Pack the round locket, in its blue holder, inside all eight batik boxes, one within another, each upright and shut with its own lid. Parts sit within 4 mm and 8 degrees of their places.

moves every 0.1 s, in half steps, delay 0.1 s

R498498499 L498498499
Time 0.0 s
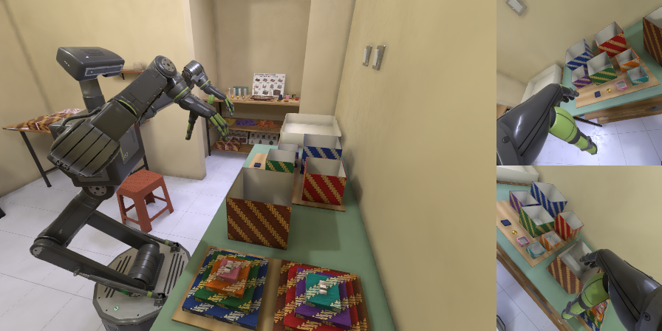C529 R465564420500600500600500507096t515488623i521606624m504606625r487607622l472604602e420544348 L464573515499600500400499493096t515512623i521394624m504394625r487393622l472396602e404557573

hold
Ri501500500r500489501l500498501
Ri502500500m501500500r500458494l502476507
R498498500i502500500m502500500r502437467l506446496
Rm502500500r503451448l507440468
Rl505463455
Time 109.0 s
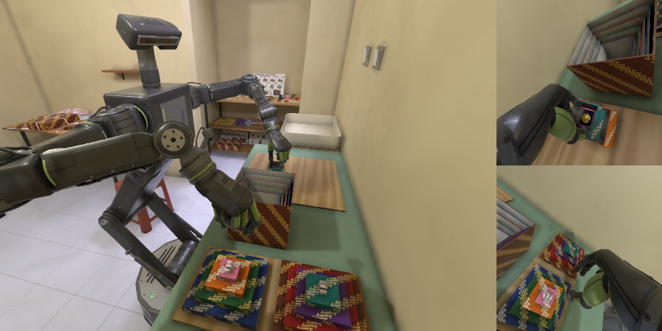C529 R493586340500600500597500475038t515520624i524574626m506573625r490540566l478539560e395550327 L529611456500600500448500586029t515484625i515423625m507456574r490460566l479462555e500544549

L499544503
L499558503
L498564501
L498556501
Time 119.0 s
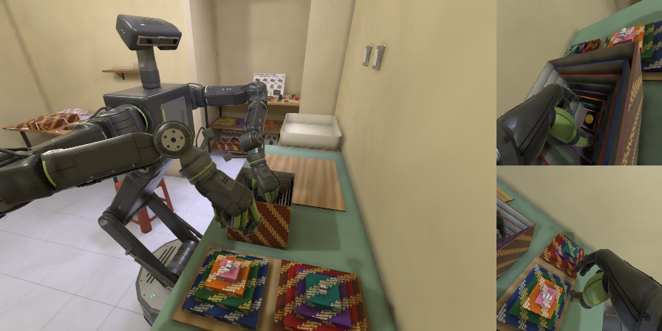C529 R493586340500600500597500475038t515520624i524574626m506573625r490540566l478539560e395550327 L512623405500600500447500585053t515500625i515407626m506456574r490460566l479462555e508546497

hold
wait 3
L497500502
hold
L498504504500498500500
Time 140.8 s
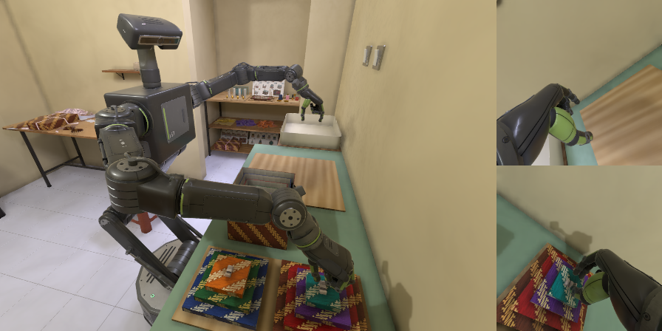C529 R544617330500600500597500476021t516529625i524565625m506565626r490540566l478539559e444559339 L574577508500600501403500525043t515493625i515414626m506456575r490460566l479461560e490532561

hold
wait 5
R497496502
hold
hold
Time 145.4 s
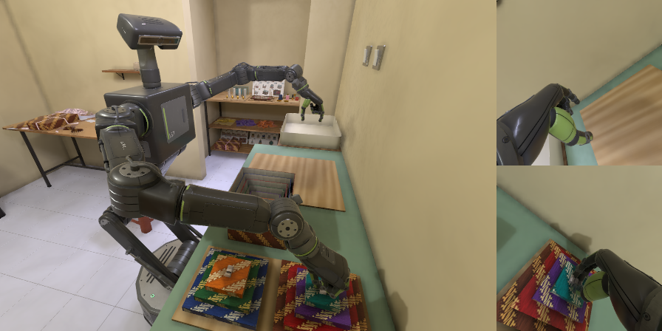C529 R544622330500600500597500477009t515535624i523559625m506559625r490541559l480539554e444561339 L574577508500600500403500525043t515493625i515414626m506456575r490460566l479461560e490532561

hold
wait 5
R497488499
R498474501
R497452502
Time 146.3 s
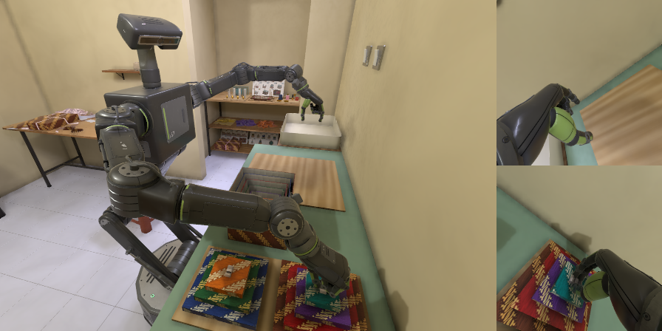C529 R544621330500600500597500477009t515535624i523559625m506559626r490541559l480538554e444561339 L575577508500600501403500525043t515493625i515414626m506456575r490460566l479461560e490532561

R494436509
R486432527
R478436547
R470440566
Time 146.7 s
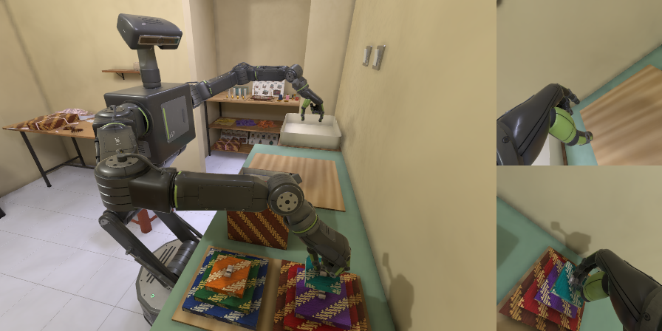C529 R542608334501600500597499477009t515535624i523559625m506559626r490541559l480538554e442556337 L574577508500600501403500525043t515493625i515414626m506456575r490460566l479461560e490532561

R465444576
R463446580
R463446580501498502500
R464448582
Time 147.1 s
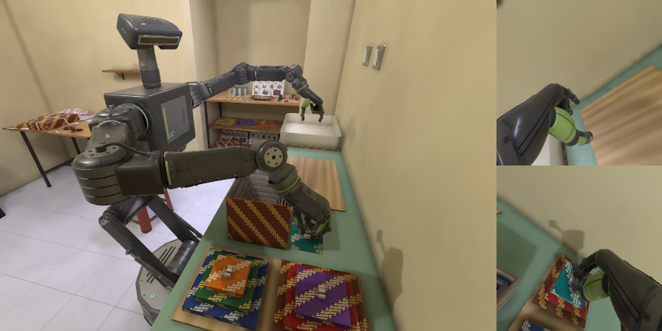C529 R534595353501600500597499477009t515535624i523559625m506559626r490541559l480538554e436549334 L574577508500600500403500525043t515493625i515414626m506456575r490460566l479461560e490532561

R463454584
R462462585
R459468589
R460468591500498500500e520476513
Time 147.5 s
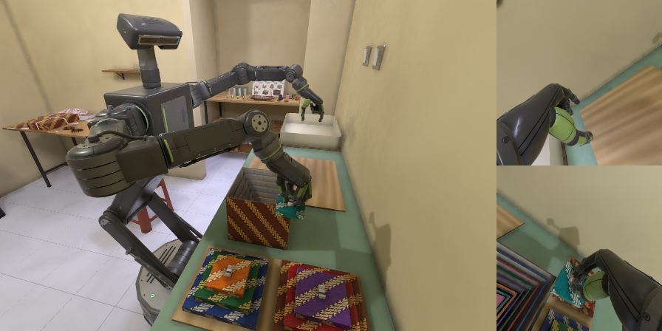C529 R527587369501600500597500478009t515535624i523559625m506559626r490541559l480538554e436546334 L574577508500600500403500525043t515493625i515414626m506456575r490460566l479461560e490532561

R459470589
R459470589
R462474586
R465488579501498502500
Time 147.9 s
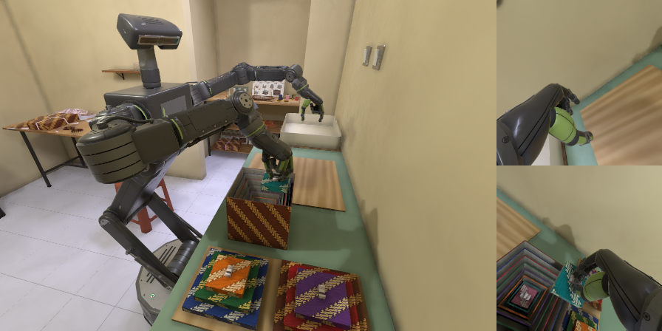C529 R519581390501600500598499478009t515535624i523559625m506559626r490541559l480538554e440541337 L574577508500600500403500525043t515493625i515414626m506456575r490460566l479461560e490532561

R467508572
R474536556
R481562538
R489580516
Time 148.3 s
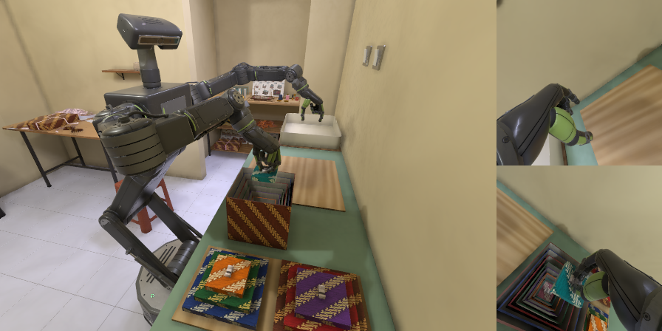C529 R513586404500600500598500479009t515535624i523559625m506559626r490541559l480538554e447540342 L575577509500600500403500525043t515493625i515414626m506456575r490460566l479461560e490532561

R495590503
R496586498e506540501
R497576499e504536500
R497558499e503528501
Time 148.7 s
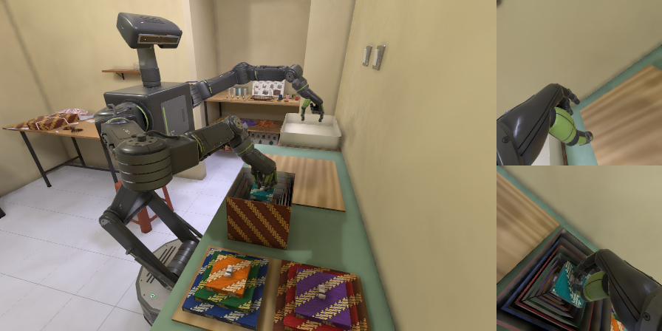C529 R512605405500600500598500479009t515535624i523559625m506559626r490541559l480538554e450549342 L575577508500600500403500525043t515493625i515414626m506456575r490460566l479461560e490532561

R496542498
R497520499
R497508499
R499502498
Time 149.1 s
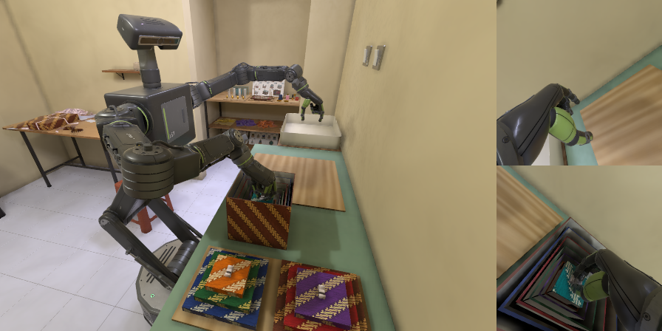C529 R512613405500600500598500479009t515535624i523559625m506559626r490541559l480538554e450554343 L574577509500600500403500525043t515493625i515414626m506456575r490460566l479461560e490533561

hold
hold
R497498499
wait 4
R498498497
hold
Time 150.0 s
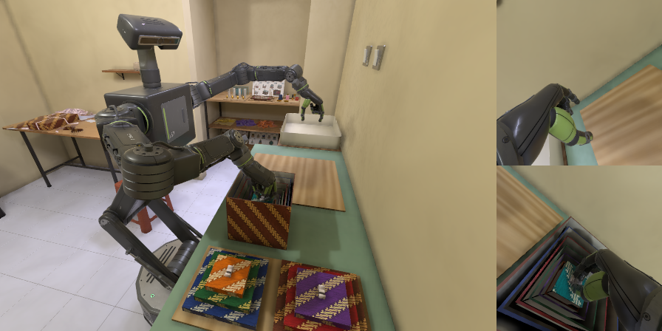C529 R512613405500600500598500479009t515535624i523559625m506559626r490541559l480538554e450554343 L575577509500600500403500525043t515493625i515414626m506456575r490460566l479461560e490533561

hold
hold
R498500501499500498500
R497504502494500494500
R495506503492500495500
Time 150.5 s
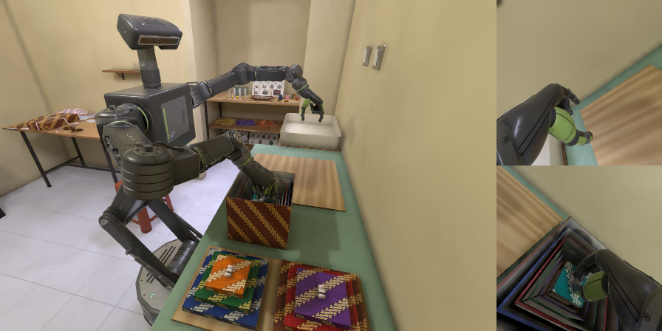C529 R512614405501600499598499479009t515535624i523559625m506559626r490541559l480538554e450554343 L575577509500600500403500525043t515493625i515414626m506456575r490460566l479461560e490533561

R497508502
R496510500
R497510499
R497510499
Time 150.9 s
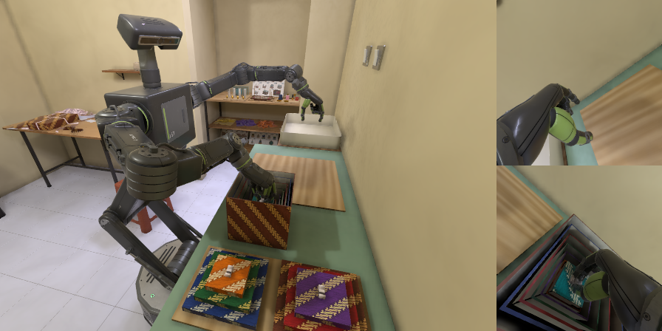C529 R512616405502600497598497479009t515535624i523559625m506559626r490541559l480538554e451555344 L575577509500600500403500525043t515493625i515414626m506456575r490460566l479461560e490533561

R497508499
R497508499
R498510501
R497510499
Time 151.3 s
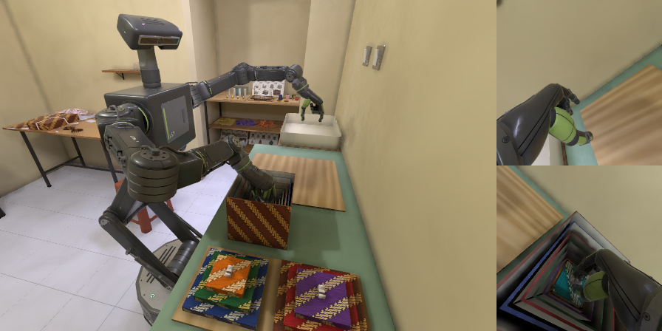C529 R512618406502600497598497479009t515535624i523559625m506559626r490541559l480538554e452557344 L575577509500600500403500525043t515493625i515414626m506456575r490460566l479461560e490533561

R498506497
R500504496
R498506497
R499510498503500501500
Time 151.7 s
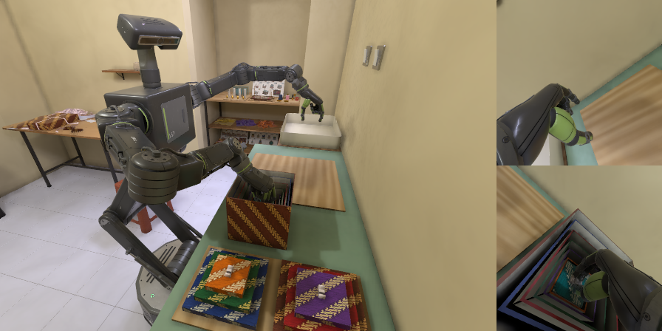C529 R512620405503600497598497479009t515535624i523559625m506559625r490541559l480538554e452558344 L574577509500600500403500525043t515493625i515414626m506456575r490460566l479461560e490533561

R499498498500500500500
R496498498l499500501
R497498499500500500500
hold
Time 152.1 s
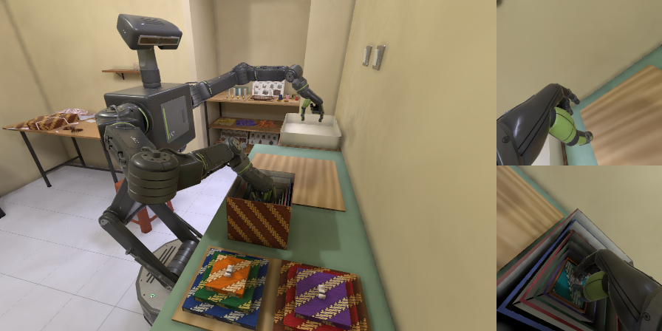C529 R512620405503600497598497479009t515535625i523559625m506559625r490541559l479538554e452558344 L575577509500600500403500525043t515493625i515414626m506456575r490460566l479461560e490533561

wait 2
R496496498
R496492498
R497484499
R497482499501500502500
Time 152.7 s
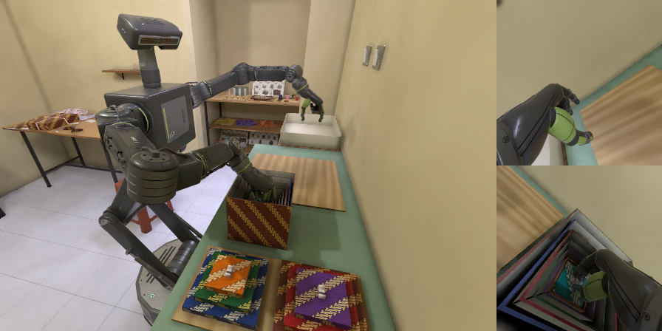C529 R512619405502600497598497479009t515535625i523559625m506559626r490541559l478538555e451557344 L575577509500600500403500525043t515493625i515414626m506456575r490460566l479461560e490533561

R498486497
R499490498
hold
R497496499
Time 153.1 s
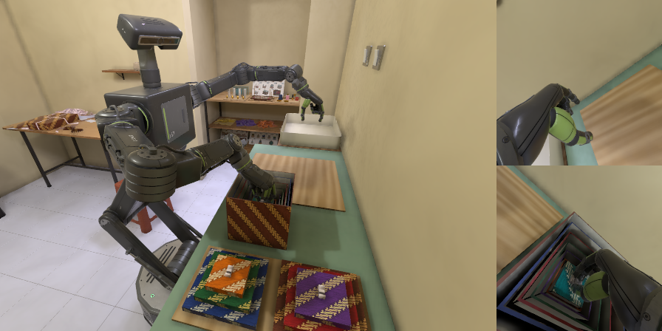C529 R512616405501600497598498479009t515535625i523559625m506559626r490541559l478538555e451556343 L575577509500600500403500525043t515493625i515414626m506456575r490460566l479461560e490533561

hold
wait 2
R500500500
R500502500502502499500
R498504501
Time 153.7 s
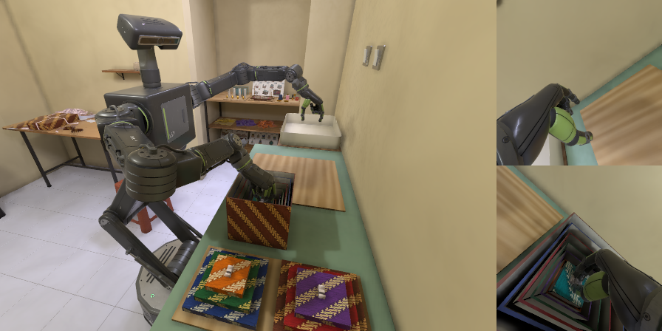C529 R512616405502600498598498479009t515535625i523559625m506559626r490541559l478538555e451556343 L575577509500600500403500525043t515493625i515414626m506456575r490460566l479461560e490533561

R497504499
R497506499
R497508499
R497508499
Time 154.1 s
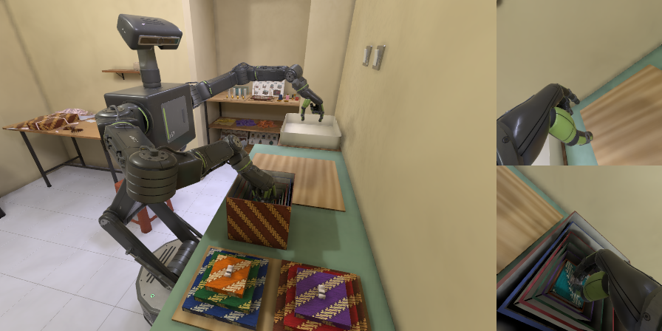C529 R512618405502600498598498478009t515535625i523559625m506559626r490541559l478538555e451557343 L575577509500600500403500525043t515493625i515414626m506456575r490460566l479461560e490533561

R499506498
R499506498
R499508498
R499510498503500501500
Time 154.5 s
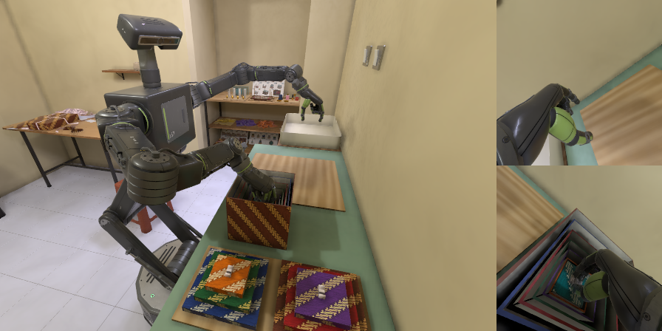C529 R512620405502600498598498478009t515535625i523559625m506559625r490541559l478538555e451558344 L575577509500600500403500525043t515493625i515414626m506456575r490460566l479461560e490533561

R499510498504500502500
R498510497504500502500
R498506497507500503500
R498504497
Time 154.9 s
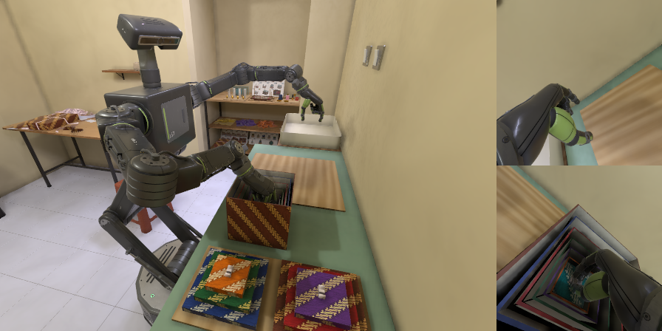C529 R512622405500600501598500478009t515535625i523559625m506559626r490541559l478538555e451559343 L575577509500600500403500525043t515493625i515414626m506456575r490460566l479461560e490533561

hold
hold
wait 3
Rt501508498i499496499m500496499
R497496499t500501500i500499500m500499500
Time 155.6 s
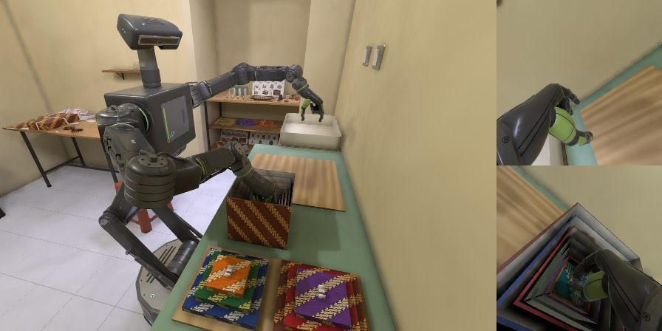C529 R512623405500600502598501478009t515535625i523559625m506559626r490541559l478538555e450559343 L575577509500600500403500525043t515493625i515414626m506456575r490460566l479461560e490533561

R497494499t500498500i500502500m500502500
R499490498t500496500i500504500m500504500
R499482498t500495499i500506500m500506499r500500502l500500501
R497472499r500500503l501500502
